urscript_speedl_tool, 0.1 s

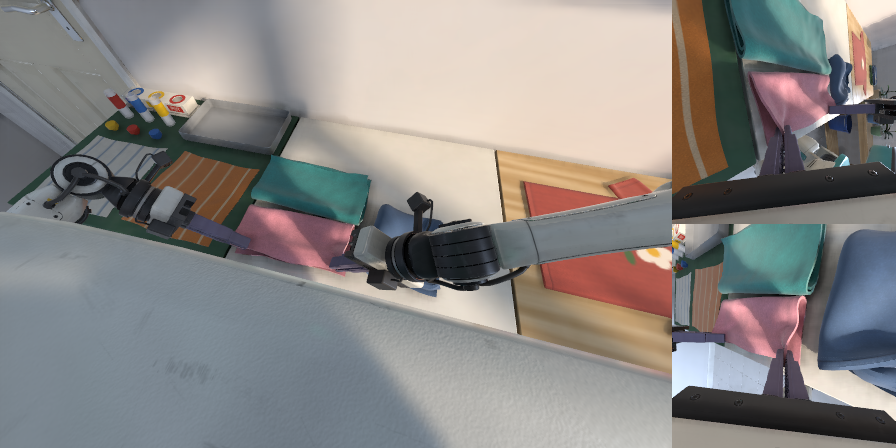R 5 448 159, -54 81 23, 78 59 -21, 4. L -206 447 209, 72 69 -11, 67 -72 -17, 3. Base. Head 14 60. Camera 1277, 0 87 50, 100 0 0

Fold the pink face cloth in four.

speedl(in_tool([0.000, 0.000, 0.000, 0.00, 0.00, 0.00]), a=5) # right
rq_move(244) # right
speedl(in_tool([-0.010, -0.003, 0.001, -0.05, -0.02, -0.04]), a=5) # left
rq_move(252) # left
set_base([0.000, 0.000, 0.00])
set_head([0.00, 0.00])
